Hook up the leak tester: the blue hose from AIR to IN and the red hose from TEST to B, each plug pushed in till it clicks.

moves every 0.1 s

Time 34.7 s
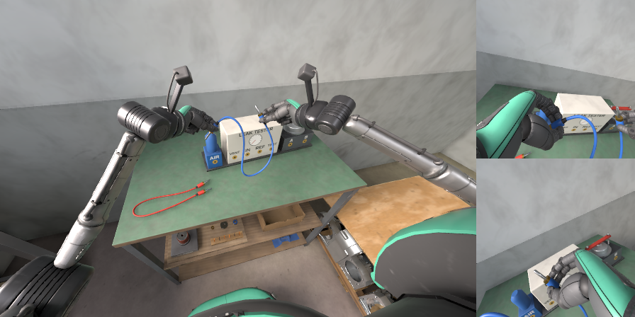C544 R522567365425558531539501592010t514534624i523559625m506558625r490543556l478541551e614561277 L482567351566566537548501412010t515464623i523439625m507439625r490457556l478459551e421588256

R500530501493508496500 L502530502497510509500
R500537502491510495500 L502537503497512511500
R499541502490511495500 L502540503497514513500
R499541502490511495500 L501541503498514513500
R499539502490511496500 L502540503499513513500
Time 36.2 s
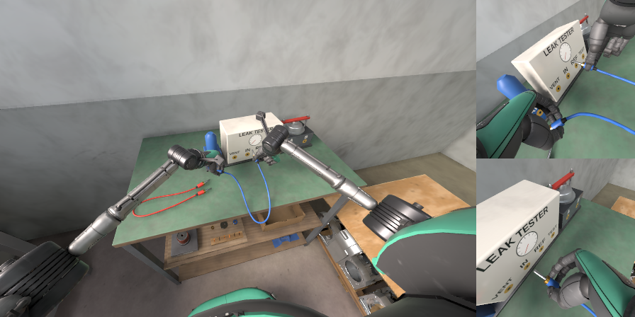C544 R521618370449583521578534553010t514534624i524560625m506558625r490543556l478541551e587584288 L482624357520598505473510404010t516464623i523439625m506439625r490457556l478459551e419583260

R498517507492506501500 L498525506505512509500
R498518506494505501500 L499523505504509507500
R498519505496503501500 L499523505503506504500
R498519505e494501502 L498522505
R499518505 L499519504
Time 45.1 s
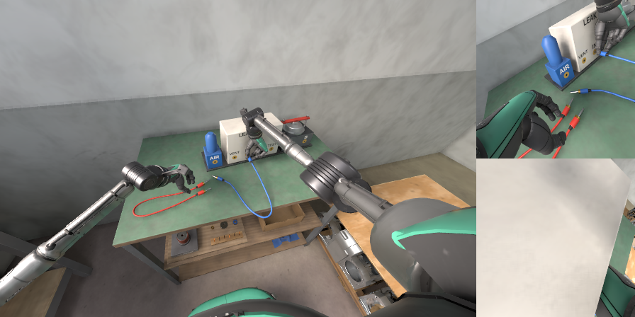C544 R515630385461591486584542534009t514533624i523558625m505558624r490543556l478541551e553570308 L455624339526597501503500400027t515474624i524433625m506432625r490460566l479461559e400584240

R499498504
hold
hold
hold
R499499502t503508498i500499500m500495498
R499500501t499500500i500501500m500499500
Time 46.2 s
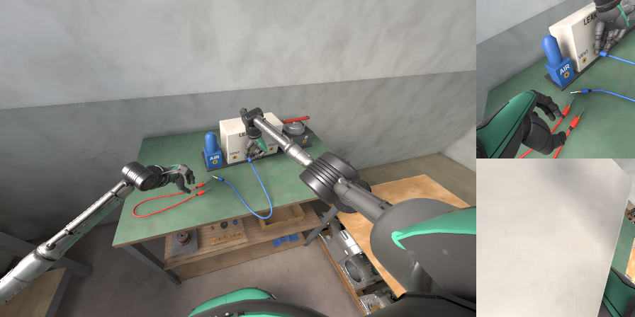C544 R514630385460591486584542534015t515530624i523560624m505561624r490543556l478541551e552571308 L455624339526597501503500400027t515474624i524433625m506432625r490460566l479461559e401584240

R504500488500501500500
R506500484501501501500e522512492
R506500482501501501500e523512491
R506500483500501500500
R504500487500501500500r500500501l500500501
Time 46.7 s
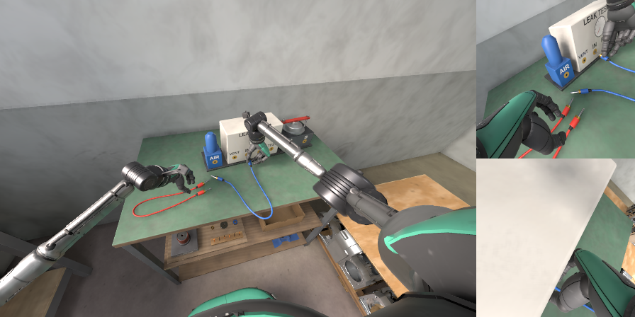C544 R517630378460591488585542533018t515529624i523562624m505563624r490543556l478541551e562576304 L455624339526597501503500400027t515474624i524433625m506432625r490460566l479461559e400584240

R503500493500501500500i500502500m500501500r500499502
R501500498i500502501m501502501r500498506l501498505
Ri501503501r500499504l501498505
Rl500499502
Rt506505501i498492500m498508500r500499504l500500503
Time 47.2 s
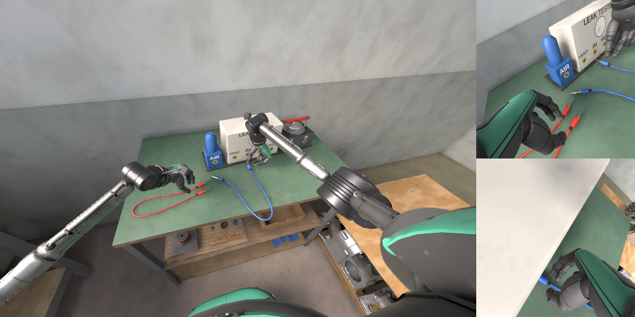C544 R518630376459591488585542532020t515529624i524564625m506564625r490541561l478540556e564577303 L455624339526597501503500400027t515474624i524433625m506432625r490460566l479461559e400584240

Rt506511500i497486498r500499503
Ri497486497
hold
Rt501503500
hold
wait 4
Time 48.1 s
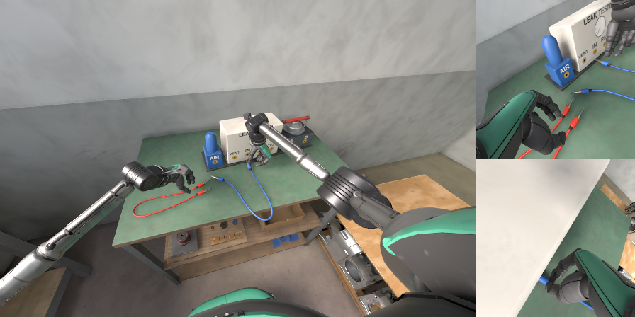C544 R518630376459591488585542532008t521539625i521551623m504572625r490540564l478540558e564577303 L455624339526597501503500400027t515474624i524433625m506432625r490460566l479461559e401584240

R499500504
R497499508
R496499510
R495499510
R496500510
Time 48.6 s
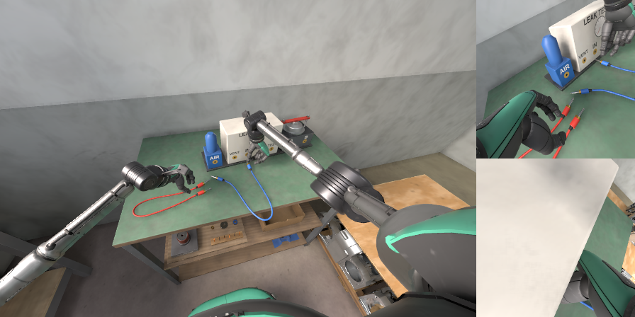C544 R516630380460591488585542532008t521539625i521551623m504572625r490540564l478540558e560575305 L455624339526597501503500400027t515474624i524433625m506432625r490460566l479461559e401584240

R496499510
R497499509
R497499508
hold
hold
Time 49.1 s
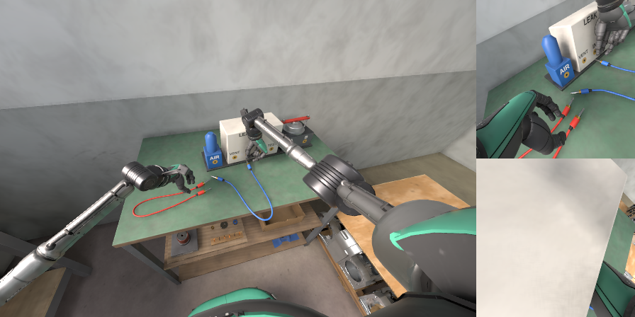C544 R515630384460591488585542532008t521539625i521551623m504572625r490540564l478540558e555572307 L455624339526597501503500400027t515474624i524433625m506432625r490460566l479461559e401584240

hold
hold
R504495489504499499500t494489500i502515502m502494500r500500502l500500501
R507491478508498497500t494484500i503520502m502499500
R506492475511496493500t495485500
R502494479513495491500l501499500
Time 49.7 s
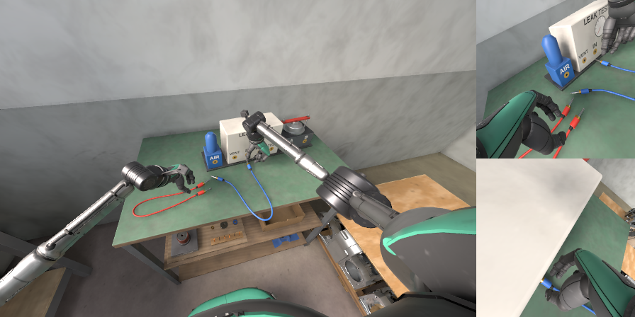C544 R517627378464593497586534539029t515525625i523569625m506570625r490540566l478540559e564578302 L455624339526597501503500400027t515474624i524433625m506432625r490460566l479461559e400584240

R498498484514494490500
R496500487514494490500
R496500489513494490500
R497499490513494491500
R498500491511495493500e510501496
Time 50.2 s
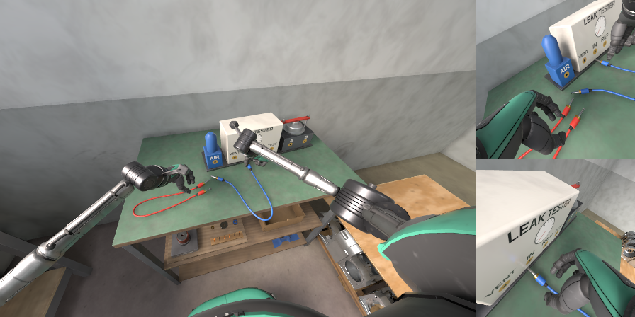C544 R516626372480596518584507554034t515522625i524571625m506571625r490540566l479539559e572582297 L455624339526597501503500400027t515474624i524433625m506432625r490460566l479461559e401584240

R499500494507496496500
R499500497503498498500
hold
R500500500500500500500
hold
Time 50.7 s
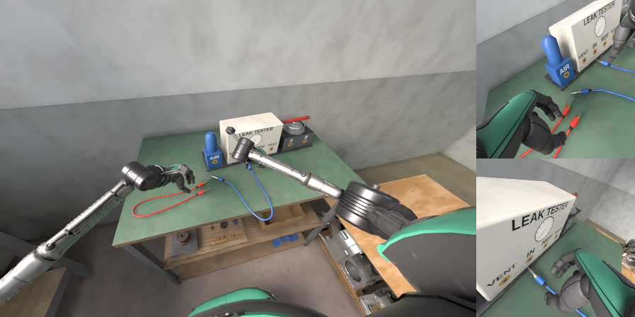C544 R516626371483596524582500557034t515522625i524571625m506571625r490540566l479539559e574582296 L455624339526597501503500400027t515474624i524433625m506432625r490460566l479461559e401584240

R500501501t500502500i500498500m500498500
R499510508500502500500t501507499r500500499
R497519515499504499500t500502500r499500500
R497522516499504499500r499500500
R498520512r500500501
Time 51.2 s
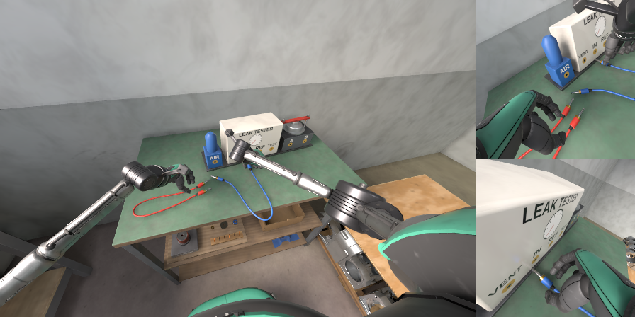C544 R515634376486596524585500553029t515525624i524569625m506569625r489540566l479539559e568583297 L455624338526597501503500400027t515474624i524433625m506432625r490460566l479461559e401584240

R499518507500501500500r501500500
R499515503t500499500
R500509501
hold
hold
Rt500504500i500498500m500498501
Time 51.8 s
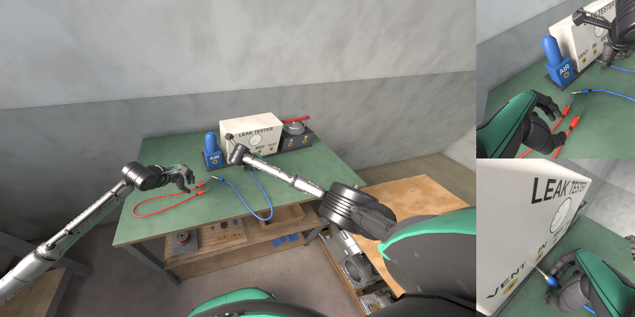C544 R515639377486596524585500553030t515524625i523569625m506569625r491540566l479539559e565584298 L455624339526597501503500400027t515474624i524433625m506432625r490460566l479461559e400584240

Rt500509500i500492500m500493501
Rt500507500i500493500m500494501
Rt500506498i500497499m500497499
Rt501512497i499495499m500494498r500500497l500501498
Rt502517495i499492498m500492497l501500497
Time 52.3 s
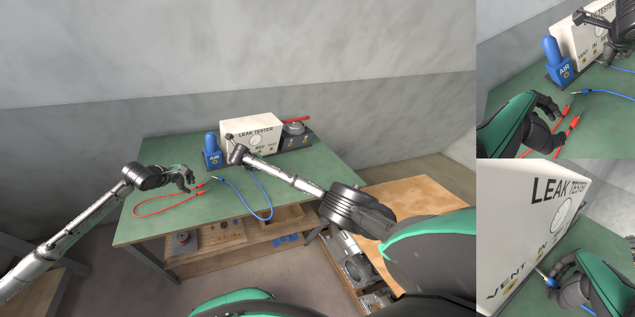C544 R515639377486596524585499553014t515534623i524563625m506563624r491540565l479539559e565584297 L455624339526597501503500400027t515474624i524433625m506432625r490460566l479461559e400584240

Ri499491498r500500497l501500497
Ri499489497r500500497l501500497
Rm499494498
Rr499500497l500500498
Rr499500497l500500498
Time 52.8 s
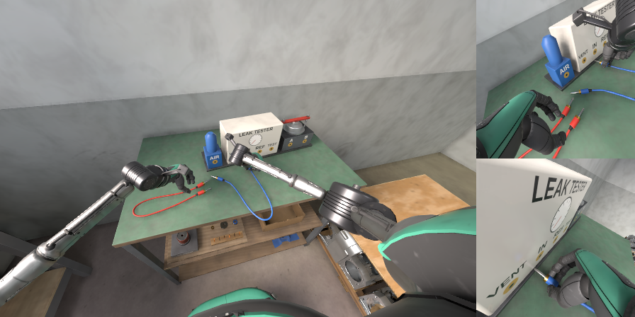C544 R515639377486596524585500553010t515536624i524562625m506560624r491540561l479539555e565584297 L455624339526597501503500400027t515474624i524433625m506432625r490460566l479461559e400584240

R500500499
Rt501514495m500496499r500501498l500501498
hold
Rt501512496i498491497r500501498
Rt502514495i498490497r500501499l500501499
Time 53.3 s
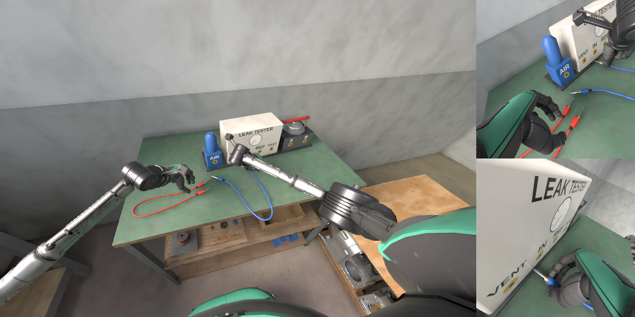C544 R515639377486596524585500553010t515536624i524562625m506560624r490541557l479540552e565584297 L455624339526597501503500400027t515474624i524433625m506432625r490460566l479461559e401584240

Rr500501499
R501499500r500501499l500501499
R502494496r500501499
R503488492499501501500t502511496i499492497m500497499r500501499
R504485492497502503500t502509497i499493497m500498499r499502499
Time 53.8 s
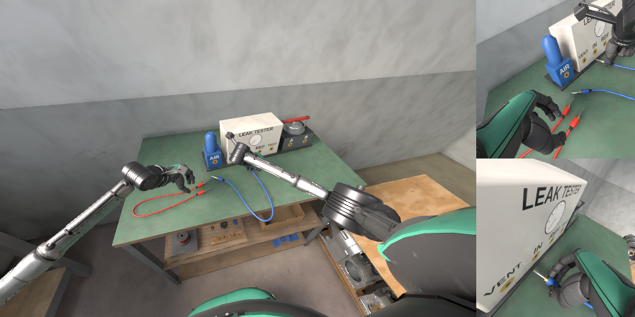C544 R516636375485596523585501552010t514535624i524561625m506560625r490542556l478541551e567584297 L455624338526597501503500400027t515474624i524433625m506432625r490460566l479461559e401584240

R505487495494503504500
R504490499490504507500i499494498
R503493502488505510500m500497499e500493507
R504493503487505511500
R505493504487505511500
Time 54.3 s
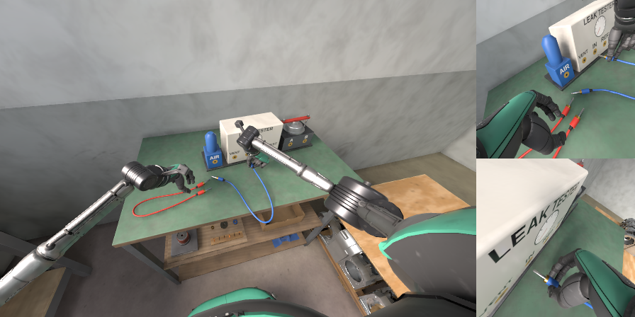C544 R517632374473596508588521544011t514535624i524561625m506561625r490543556l478541551e568581299 L455624338526597501503500400027t515474624i524433625m506432625r490460566l479461559e401584240

R504493503488504511500
R503494503489504510500
R503496502492503508500
R502497501495501506500t504509497
hold
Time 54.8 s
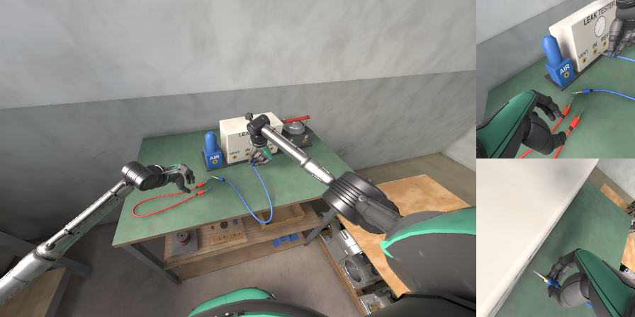C544 R518629375458590493584542533011t514535624i524561625m506561625r490543556l478541551e567579301 L455624338526597501503500400027t515474624i524433625m506432625r490460566l479461559e401584240

hold
hold
R500500505502498500500
R499500509504497501500
R498500510503498501500
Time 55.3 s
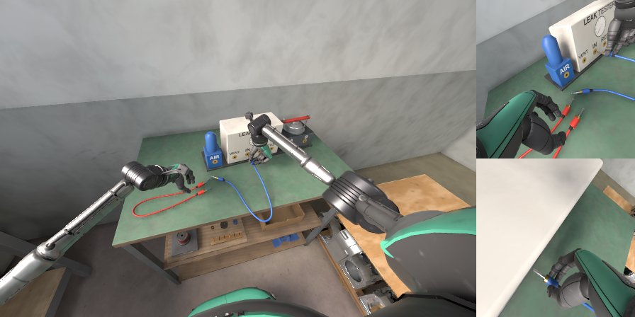C544 R518629377457590495583542537011t515535624i524561625m506561625r490543556l478541551e567579301 L455624338526597501503500400027t515474624i524433625m506432625r490460566l479461559e400584240

R497499509
R497499508
R497499506
R498499505
R499499504
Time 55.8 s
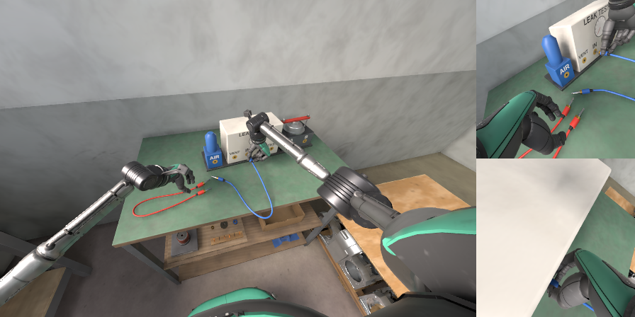C544 R517629381457590495583542537011t515535624i524561625m506561625r490543556l478541551e564577303 L455624338526597501503500400027t515474624i524433625m506432625r490460566l479461559e401584240

R500499503
R499498503t503511497i499493498
R498498504t503512497i499492498m500496499
R498499504t504514495m500495498
R498499504t504515495i498491497
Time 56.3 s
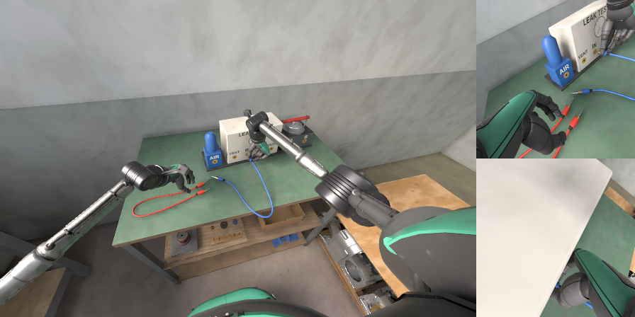C544 R516629382457590495583542536010t514535624i524561625m507561625r490543556l478541551e562577304 L455623339526597501503500400027t515474624i524433625m506432625r490460566l479461559e400584240

R497499504t505516495i498490497m499494498
R497499504t505515495
hold
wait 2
R497500503
hold
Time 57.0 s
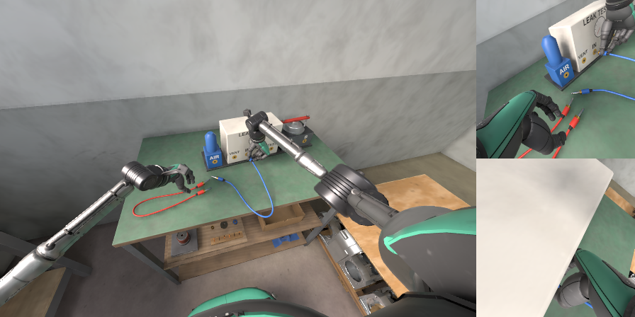C544 R516629383457590495583542536010t513535624i523560625m506560625r490543556l478541551e562576304 L455623339526597501503500400027t515474624i524433625m506432625r490460566l479461559e400584240

hold
R496500503
hold
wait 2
Rt507516495
R497498503
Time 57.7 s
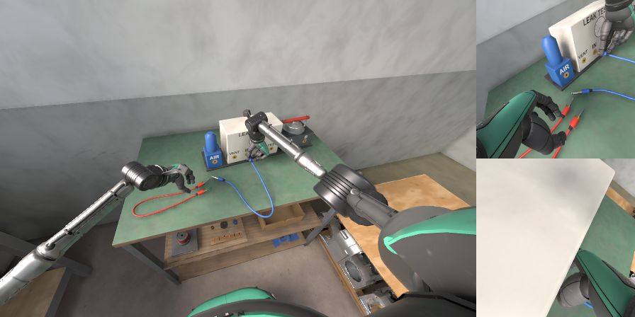C544 R516629383457590495583542536010t513535624i523560625m506560625r490543556l478541551e561576304 L455623339526597501503500400027t515474624i524433625m506432625r490460566l479461559e400584240

hold
R496498503
hold
R496498503
R496498503501499501500
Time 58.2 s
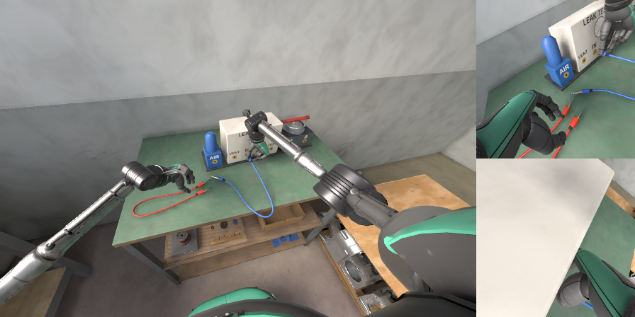C544 R516629383457590495583542536010t514536624i523561625m506560625r490543556l478541551e561576304 L455623339526597501503500400027t515474624i524433625m506432625r490460566l479461559e400584240

hold
hold
Rt506519493i499488495m500492497
R497499503t507529486i498482492m500487494r500500501
Rt507533484i498481492m500486493
Rt507533483i497480492m499485493
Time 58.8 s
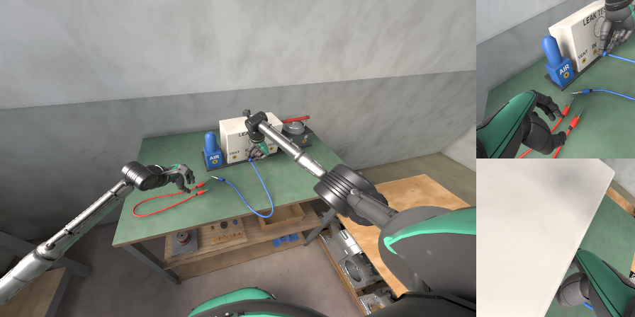C544 R516629382457590495583542537009t515536624i523560625m506559625r490543556l478541551e561576304 L455623339526597501503500400027t515474624i524433625m506432625r490460566l479461559e400584240

Rr500500499
R497498504
R497499504
R497499505
R497499506
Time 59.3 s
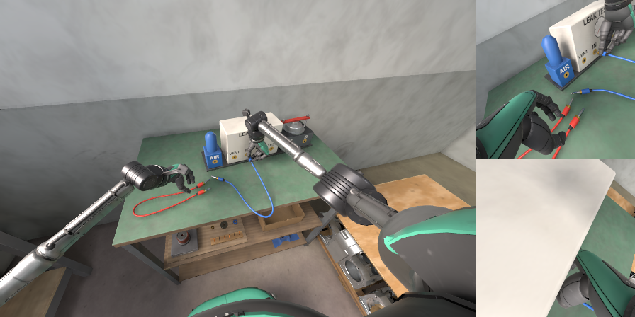C544 R515629383457590495583542537008t514537624i521561625m504559625r490543556l478541551e561576304 L455623339526597501503500400027t515474624i524433625m506432625r490460566l479461559e400584240

R497499506
R497499505
hold
hold
Rt507532484
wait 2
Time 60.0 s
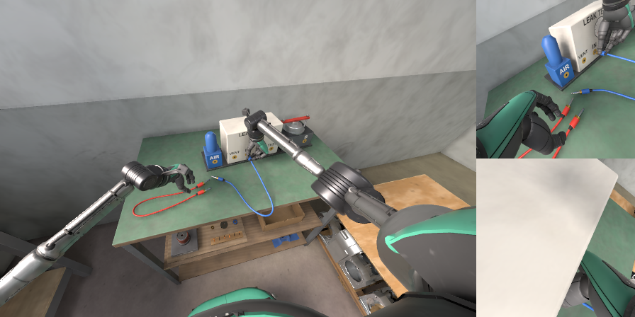C544 R515629384457590495583542537008t514537624i521561625m504559625r490543556l478541551e560575305 L455623339526597501503500400027t515474624i524433625m506432625r490460566l479461559e400584240

R497499505
R496499507
R496499509
R495499510
R494499510t507533484i500482493m501484492
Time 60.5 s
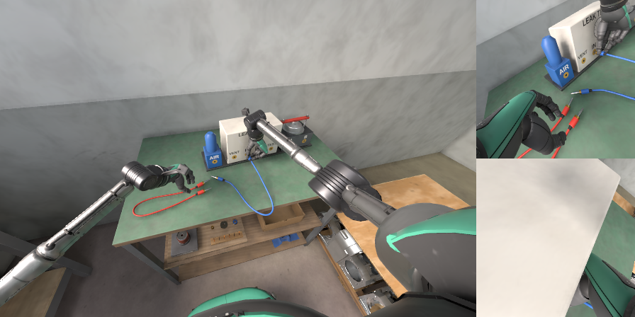C544 R515629386457590494583542537008t512537623i520560625m504560625r490543556l478541551e558574306 L455623339526597501503501400027t515474624i524433625m506432625r490460566l479461559e400584241

R494498511
hold
L499501502
hold
hold
R495499505t508526489i499486495m501487494
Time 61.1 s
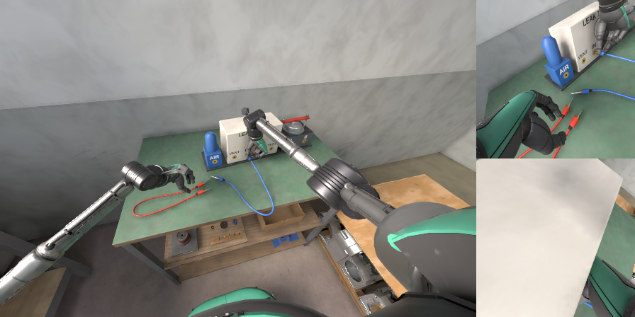C544 R514629387457590494583542536009t508537623i522560625m504560625r490543556l478541551e557574307 L455623339526597501503501400027t515474624i524433625m506432625r490460566l479461559e400584241

R496500504t503509497i500495498m501496498
R497501503t500499500i500501500m499500500
R497502501t500499500m499501500
R498502499t501499500i499502500m499502500
R500501497t501498500i499502500m500502500
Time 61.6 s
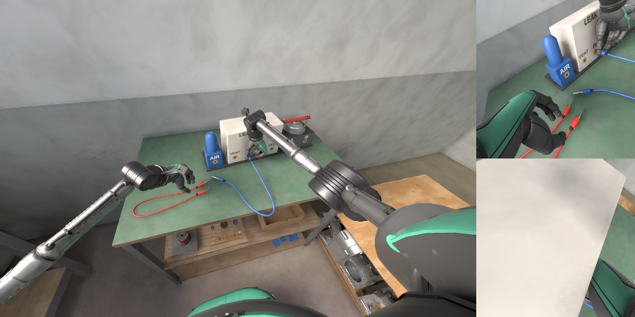C544 R514629386457590495583542537013t507534623i522562626m504562626r490543556l478541551e558574305 L455624338526597501503500400027t515474624i524433625m506432625r490460566l479461559e401584240

Rt502493500i500506500m500505500r500499501l500499501
R501500498t504493501i501506500m501505500r500499502l501498503
R502500495498500499500t505495501i501503500m502503500r500498506l501498505
R504500490497501499500t505498501i501499500m502500500r500499504
R505500486496501499500r500497504
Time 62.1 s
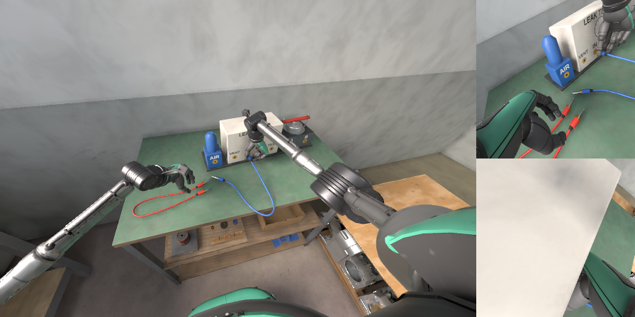C544 R516630383457590493583542536025t514527624i523567626m506567625r490541561l479539555e560575304 L455624338526597501503500400027t515474624i524433625m506432625r490460566l479461559e401584240

R506500484495501498500r500498503l500501503
R505500485496501498500r500499503l500500503
R504499489497501499500l500500503
Rr500501502
R501500498
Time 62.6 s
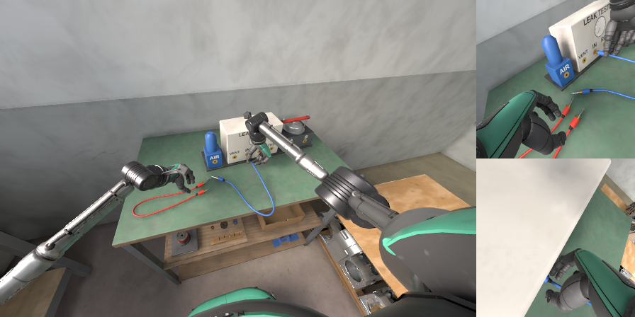C544 R518630377459591489585542532024t514527624i523566625m506566625r490540565l478539559e563577303 L455623338526597501503500400027t515474624i524433625m506432625r490460566l479461559e400584240

hold
Rr500500501
Rt506507500i498493500m498506500
Rt507513500i498486498
Ri498485498
Ri499489498
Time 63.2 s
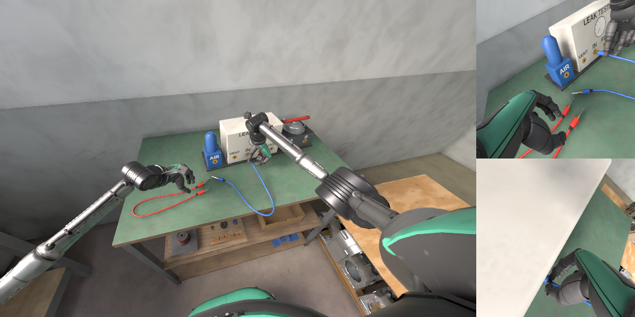C544 R518630377459591489585542532012t520536625i521556625m504572625r490540566l478539559e563577303 L455623338526597501503500400027t515474624i524433625m506432625r490460566l479461559e400584240

Rt501506499i499489496
Rt501509497i499485493
Rt502513496i498482491
Rt502516494i498479489
R499499501500500500500t501520492i496478488
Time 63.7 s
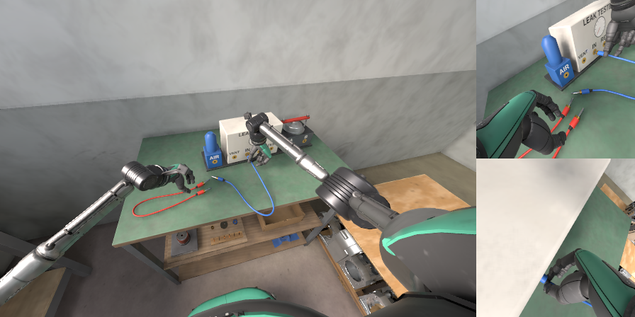C544 R518630377459591489585542532012t521536625i524554625m504572625r490540566l478539559e563578303 L455623339526597501503500400027t515474624i524433625m506432625r490460566l479461559e400584240

R498499502t498524490i492479489
hold
hold
hold
R497499505
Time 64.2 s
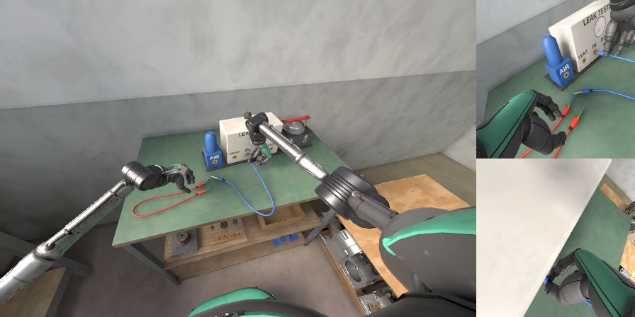C544 R518630377459591488585542532012t520536625i523554625m504572625r490540566l478539559e562577303 L455623338526597501503500400027t515474624i524433625m506432625r490460566l479461559e400584240

R496499509
R495499512
R494498515
R493498515t505508499i497493497
R492498516t510511498i497490495
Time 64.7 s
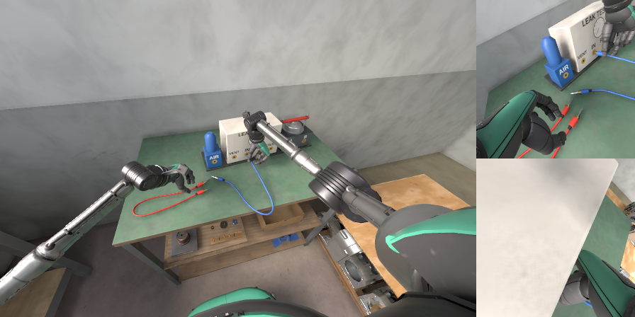C544 R516630381460591487585542531011t515537625i520553624m504572625r490540566l478539559e558575306 L455623339526597501503501400027t515474624i524433625m506432625r490460566l479461559e400584241

R492498517t516514496i498490494
R492498516t519518493i500488494
Rt520522490i502485492
R496500510t519524488i501481491
Rt505503499i502494499
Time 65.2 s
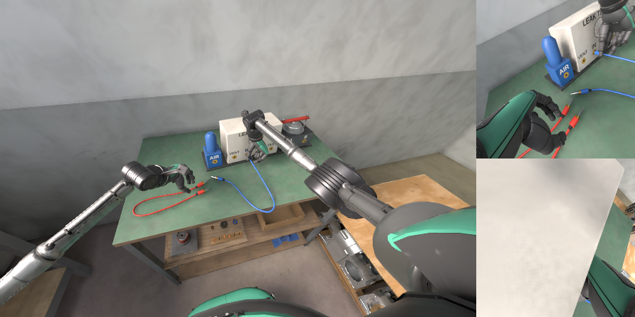C544 R516630382460591487585542531010t520538625i522553624m504572625r490540566l478539559e555574307 L455623339526597501503501400027t515474624i524433625m506432625r490460566l479461559e400584241

Rt505505498i499492498
R495498511t506509496i498488496
R496499504t509513494i499486494
R498499497t511518492i499484492e511503497
R500499495t513521491i499485492
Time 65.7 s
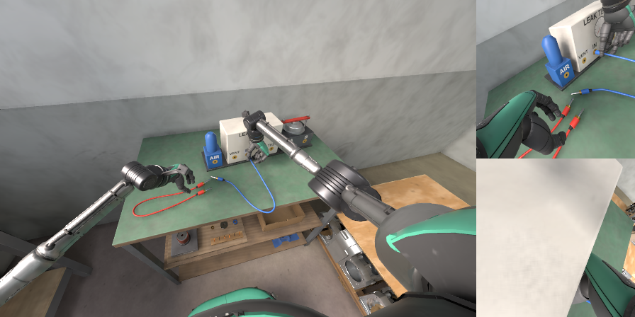C544 R516630380460591488585542532010t521538624i522553625m504572625r490540566l478539559e558574305 L455623339526597501503500400027t515474624i524433625m506432625r490460566l479461559e400584240

R500498496
R500498498
Rt496503501i498492496
Rt493503501i497488494
Rt491504500i497485492
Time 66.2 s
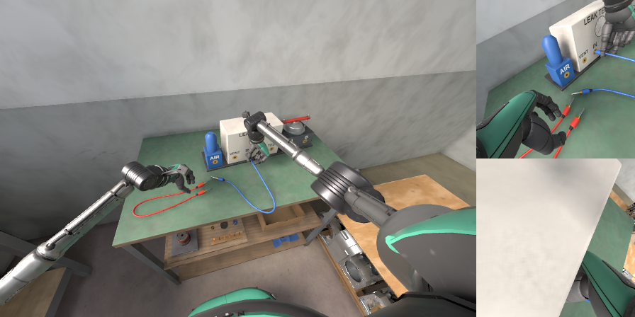C544 R516631380459591488585542532009t519539625i520554624m504572625r490540566l478539559e560575304 L455624338526597501503500400027t515474624i524433625m506432625r490460566l479461559e400584239

Rt494496500i500498498m502490500 L498499499
R501497498t496485499i505517502m502496500 L489499494500497498500
R502496497t497483498i508521502 L477500488500494497500
R502496498t499489499i506518502 L466501484500491495500
R501499499t501498500i502503500 L460501482501489494500
